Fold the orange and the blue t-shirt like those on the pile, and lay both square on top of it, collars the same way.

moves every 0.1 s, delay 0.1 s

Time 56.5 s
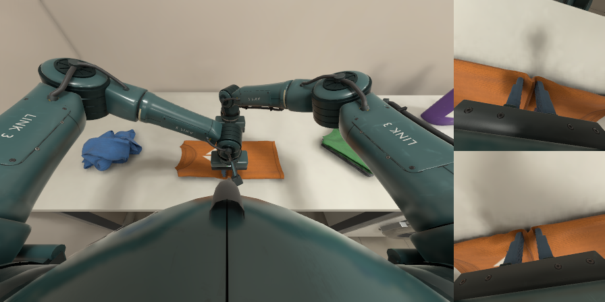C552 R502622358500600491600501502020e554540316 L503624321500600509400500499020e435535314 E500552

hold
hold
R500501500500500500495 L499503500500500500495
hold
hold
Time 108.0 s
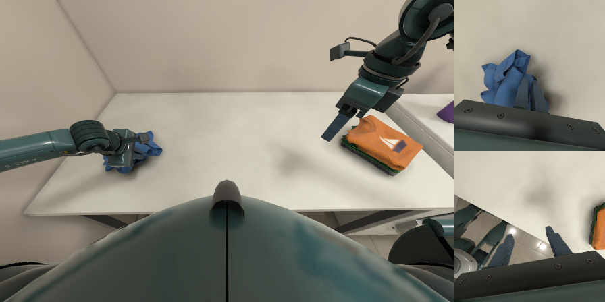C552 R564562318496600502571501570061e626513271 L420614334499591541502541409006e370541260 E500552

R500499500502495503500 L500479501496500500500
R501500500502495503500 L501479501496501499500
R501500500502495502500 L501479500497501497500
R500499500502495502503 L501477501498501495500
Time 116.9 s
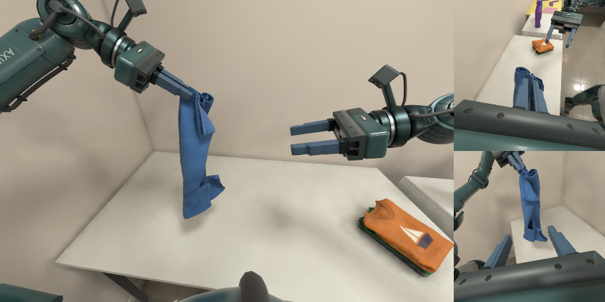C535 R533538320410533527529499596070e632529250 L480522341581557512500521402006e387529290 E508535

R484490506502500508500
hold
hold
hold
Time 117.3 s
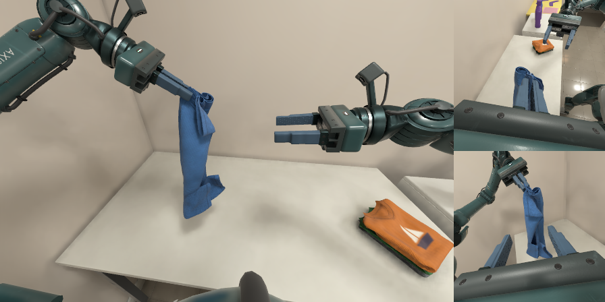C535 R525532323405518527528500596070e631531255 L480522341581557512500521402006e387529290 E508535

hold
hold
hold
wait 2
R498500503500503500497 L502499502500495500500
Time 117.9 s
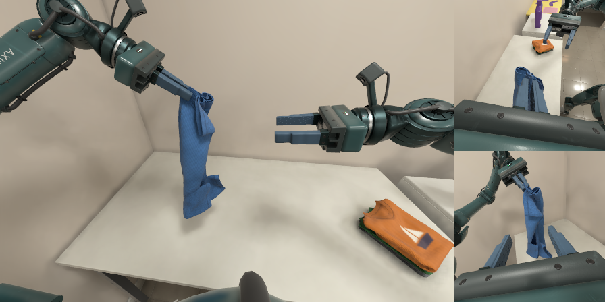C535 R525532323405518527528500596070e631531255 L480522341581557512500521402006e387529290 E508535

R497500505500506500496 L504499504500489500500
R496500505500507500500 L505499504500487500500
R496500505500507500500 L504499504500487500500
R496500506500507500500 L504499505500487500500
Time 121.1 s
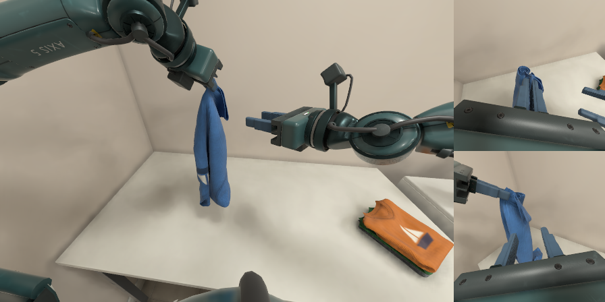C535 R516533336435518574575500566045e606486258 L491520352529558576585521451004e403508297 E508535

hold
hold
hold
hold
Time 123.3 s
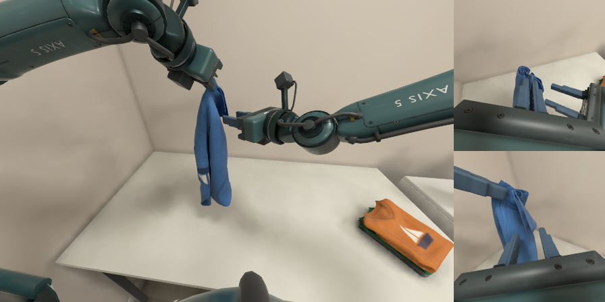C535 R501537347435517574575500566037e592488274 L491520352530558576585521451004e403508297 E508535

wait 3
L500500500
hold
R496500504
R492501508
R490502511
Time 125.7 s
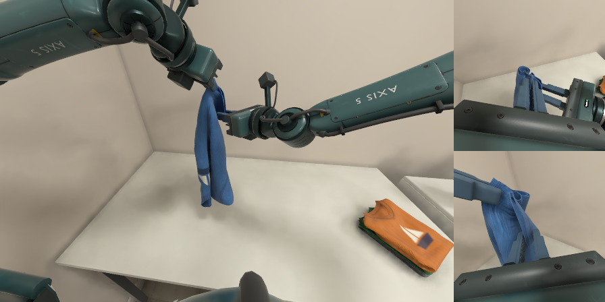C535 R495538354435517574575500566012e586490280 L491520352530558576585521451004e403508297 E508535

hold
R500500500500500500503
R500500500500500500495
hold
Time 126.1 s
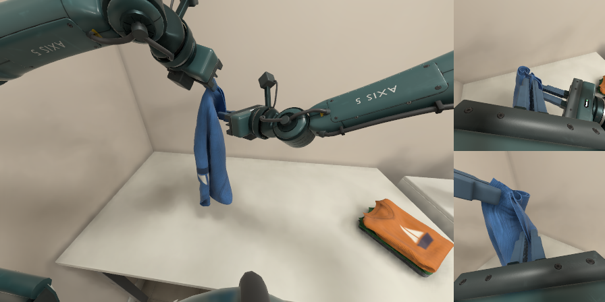C535 R495538354435517574575500566010e586490280 L491520352530558576585521451004e403508297 E508535

hold
hold
hold
hold
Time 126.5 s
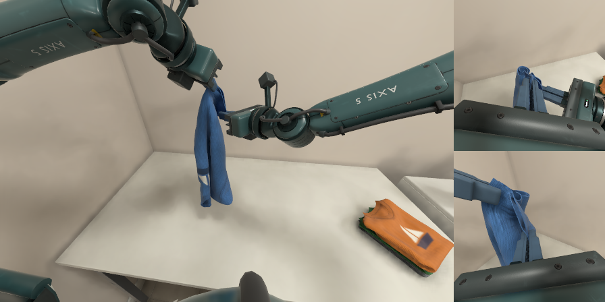C535 R495538354435517574575500566003e586490280 L491520352529558576585521451004e403508297 E508535

hold
hold
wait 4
L500500500500500500510
L500500500500500500508
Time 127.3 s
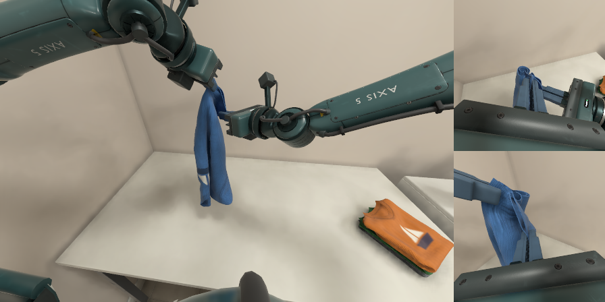C535 R495538354435517574575500566003e586490280 L491520352530558576585521451004e403508297 E508535

hold
hold
L500500500500500500513
R500499500
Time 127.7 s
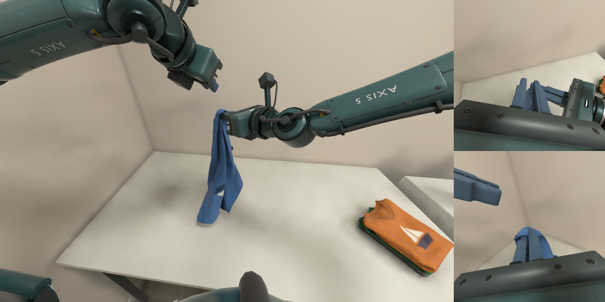C535 R495538354435517574575500566003e586490280 L491520352530558576585521451012e403508297 E508535

hold
hold
L500500500500500500512
hold
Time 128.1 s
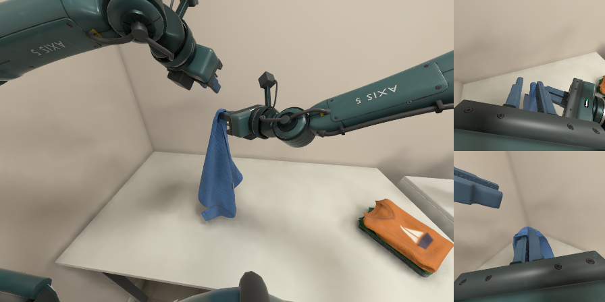C535 R495538354435517574575500566003e586490280 L491520352530558576585521451029e403508297 E508535

hold
hold
L500500500500500500513
hold
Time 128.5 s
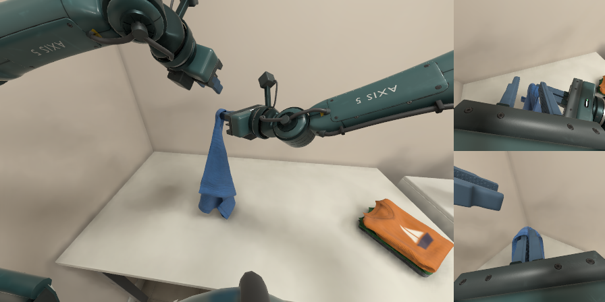C535 R495538354435517574575500566003e586490280 L491520352530558576585521451037e403508297 E508535

hold
hold
L499499499500500500503
R502499499 L497496495
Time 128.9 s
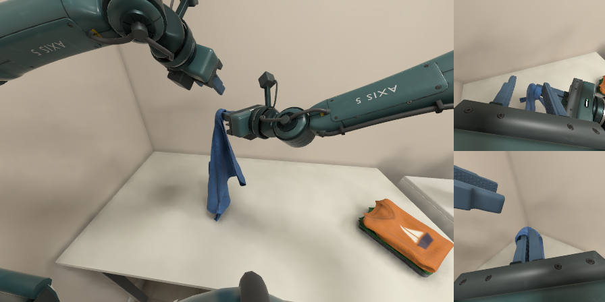C535 R495538354435517574575500566003e586490280 L491520352530558576585521451053e403508297 E508535

R504497499 L493491491500500500503
R506495497 L488486485
R508494496 L483483480500500500504
R509493496 L482485479
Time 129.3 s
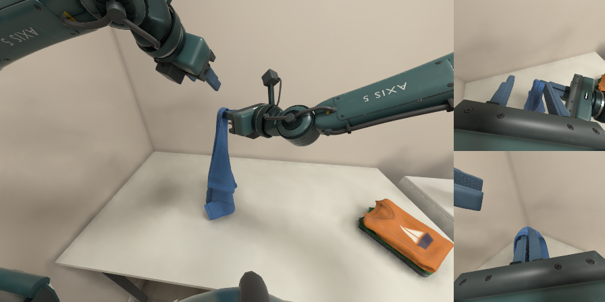C535 R497536354435517574575500566003e587490279 L487515347530558576585521451060e400507295 E508535

R509492496 L481490481500501500500
R509491497498498498500 L482496486500504498500
R508491496496496496500 L481502490500507495500e473517481
R508490495495495495500 L479508492500508493500
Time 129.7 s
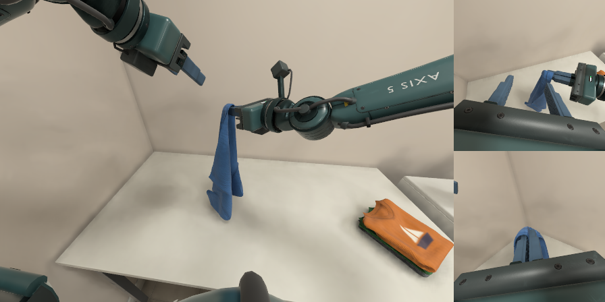C535 R501533352434520573574500567003e591488275 L479512340534556575583520448060e393509289 E508535

R508489493495495495500 L478511492500509493500
R508488493495495495500 L478515493500509494500
R508488493495495495500 L478517495500509494500
R508488493495495495500 L478519495499509493500
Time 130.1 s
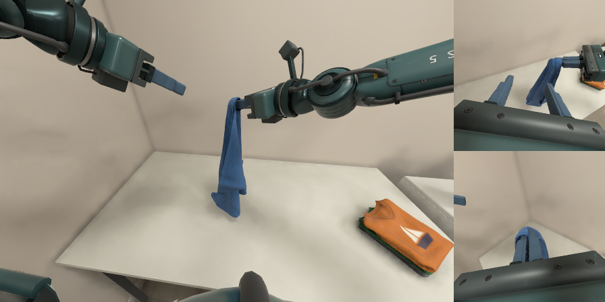C535 R504528349431530566569499573003e595485268 L470517337548552570577512438060e380520278 E508535

R508487493495495495500 L478520495499509493500
R508488492495495495500 L481521495500509494500
R508488493495495495500 L485522495500509494500
R507489494495495495500 L489522495500509494500
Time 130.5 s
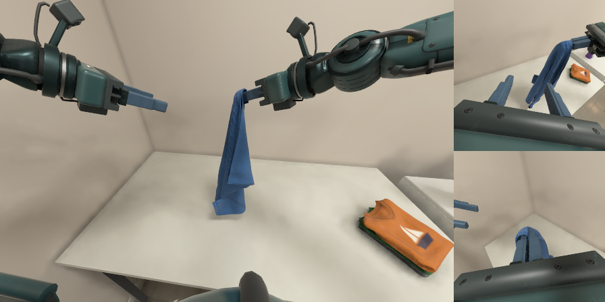C535 R508523346429540558563499577003e597482262 L461526335562547563569505428060e372532264 E508535

R506490495495495495500 L493521495500508494500
R505491496496495495500 L496521495501507494500
R505491496497495496500 L498522495502505495500
R505492496497496496500 L499522495502504496500
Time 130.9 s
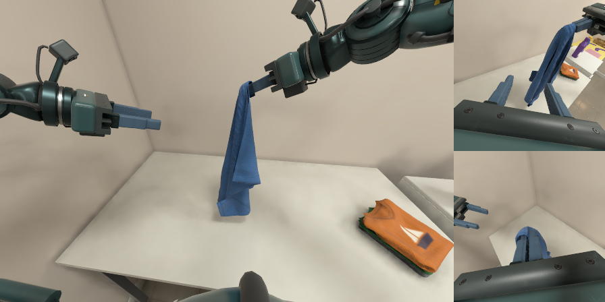C535 R510519344429549550558500582003e597481260 L458535332573540556561500421060e369538253 E508535

R505492497497496496500 L500523495502505496500
R504492497498496496500e502502502 L499525495503505496500
R504493497498496496500e504504503 L499526495503505496500
R505493497497496496500e503504503 L500527496503505496500
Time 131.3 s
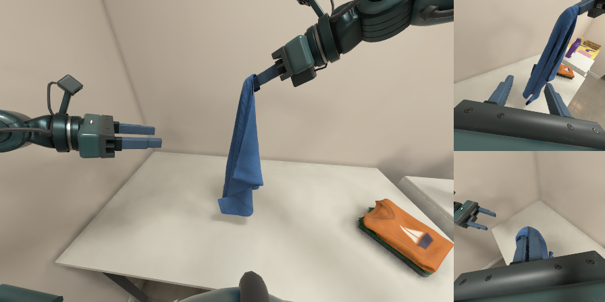C535 R512516343429555545553499585003e598481259 L458545330578534552556499417060e368541245 E508535

R504493497497496497500e501503504 L500527496503505497500
R503494498497496497500e501503505 L499528497502504497500
R503495499498496496500e500503505 L499526497502504497500
R502497499e500502503 L500517498502503498500
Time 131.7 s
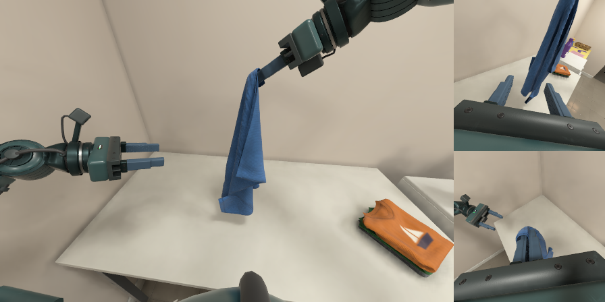C535 R514513342430560538548500588003e598483261 L458557328583528548550499413060e368543241 E508535

hold
hold
hold
R500500500499500500500
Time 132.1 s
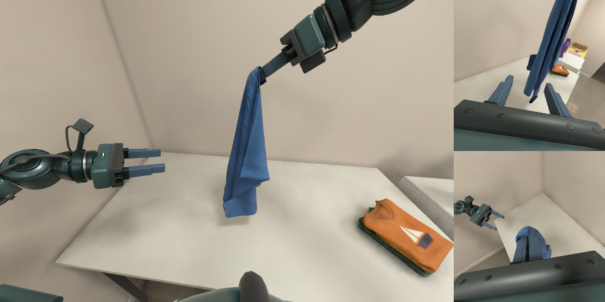C535 R514512341431562537547499588003e598483262 L458560328585526547548500412060e368544241 E508535

hold
hold
L500500500
hold
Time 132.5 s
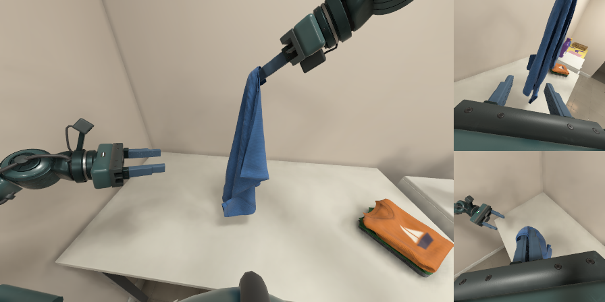C535 R515512341431562537547500588003e598483262 L458560328585526547548500412060e368544241 E508535

hold
hold
hold
hold
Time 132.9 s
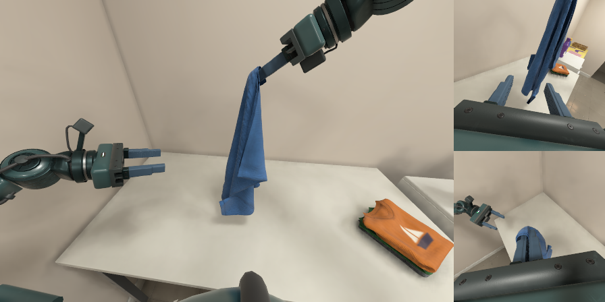C535 R515512341431562537547500588003e598483262 L458560328585526547548500412060e368543241 E508535

hold
hold
hold
hold
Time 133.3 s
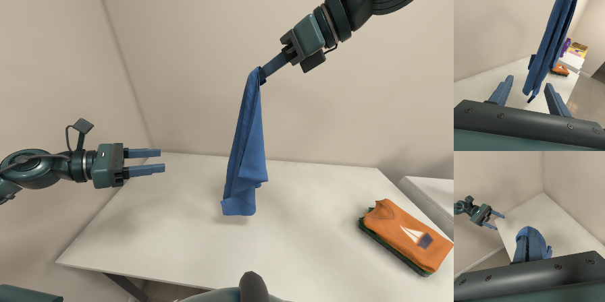C535 R514512341431562537547500588003e598483262 L458560328585526547548500412060e368543241 E508535

hold
hold
hold
hold
hold
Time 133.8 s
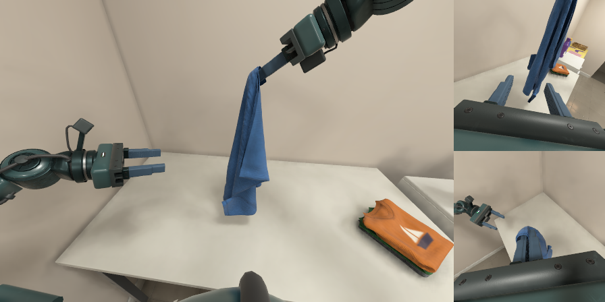C535 R514512341431562537547500588003e598483262 L458560328585526547548500412060e368543241 E508535

hold
hold
hold
hold
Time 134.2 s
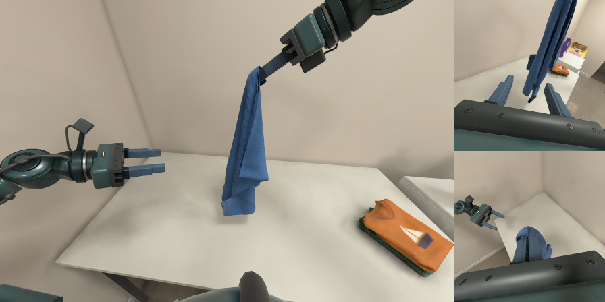C535 R514512341431562537547500588003e598483262 L458560328585526547548500412060e368543241 E508535

hold
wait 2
L511504499500504499496
L523507497500509498493
L528509497501510498500
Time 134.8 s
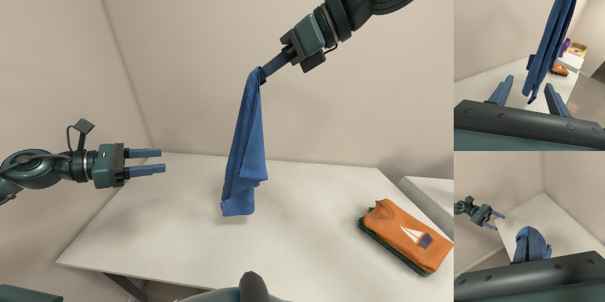C535 R514512341431562537547500588003e598483262 L460560328586526545546500411059e368543242 E508535

L527509497501510498497
L527508497501510498500
L526507497501510497497
L525507498501511497500
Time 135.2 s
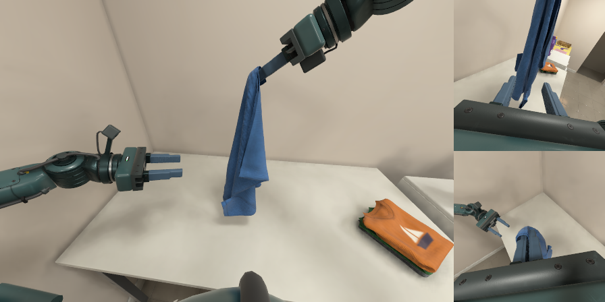C535 R515512341431562537547500588003e598483262 L470564327592523533534500406050e369541255 E508535

L524506498501511498497
L524505498501510498500
L523505498500509498500e513496528
L522506499500506499500
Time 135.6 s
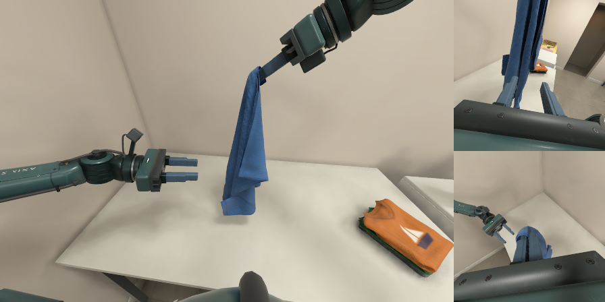C535 R514512341431562537547500588003e598483262 L481566326596519519519500402044e373539268 E508535

L521505499
L521505500
L520503501500500500497
L519504502
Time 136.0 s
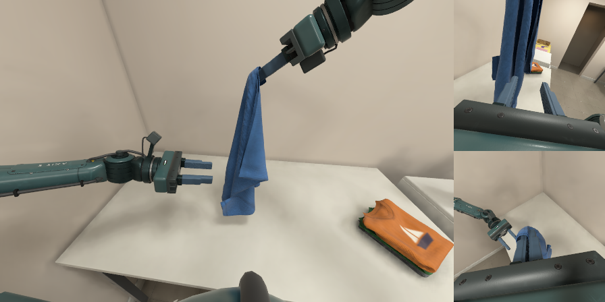C535 R514513341431562537547500588003e598483262 L490569325598517511512500401044e377539278 E508535

L519503503
L519503504
L517502504
L511502502
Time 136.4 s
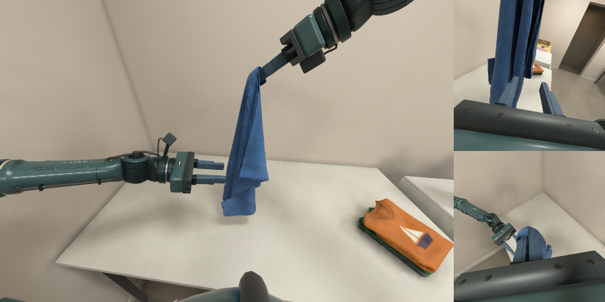C535 R514513341431562537547500588003e598483262 L499570327598517511512500401041e382541286 E508535

hold
hold
hold
hold
hold
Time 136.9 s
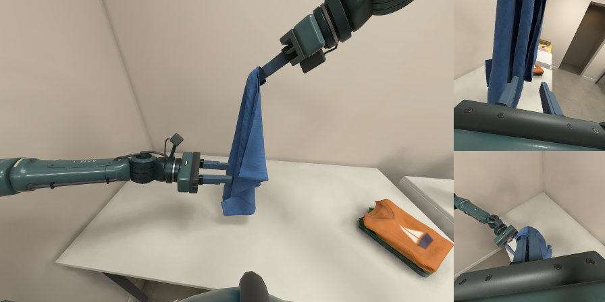C535 R514513341431562537547500588003e598483262 L503571327598517511512500401041e384542288 E508535

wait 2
L505500501
L511500501500500500497
L514500501
L513500500500500500497
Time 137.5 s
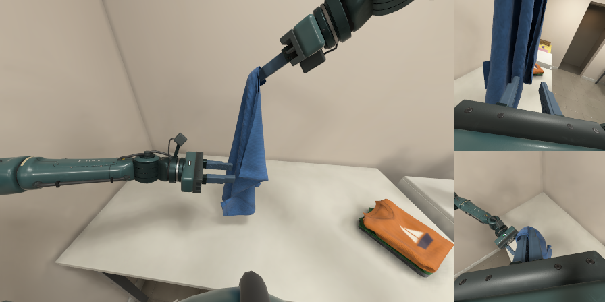C535 R515513341431562537547500588003e598483262 L506571328598517511512500401038e385542290 E508535

L511501499
L510501499
L510501499
L510501499
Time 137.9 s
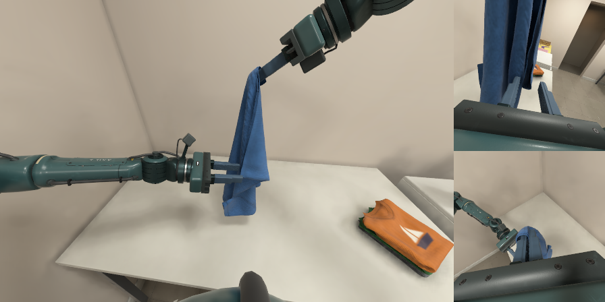C535 R515513341431562537547500588003e598483262 L510571328598517511511500401036e388543293 E508535

L509501498
L507501497
L507502496
L506502496
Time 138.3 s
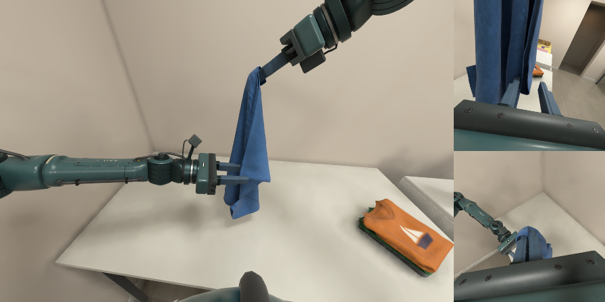C535 R514513341431562537547500588003e598483262 L514572327598517511512500401036e390544296 E508535

L503501497
L501500499
hold
hold
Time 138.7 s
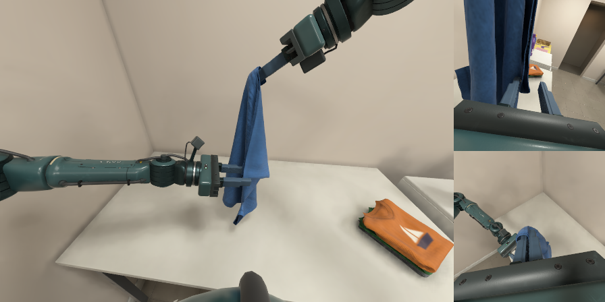C535 R514513341431562537547500588003e598483262 L515572326598517511511500401036e391545296 E508535

L500500500
hold
hold
hold
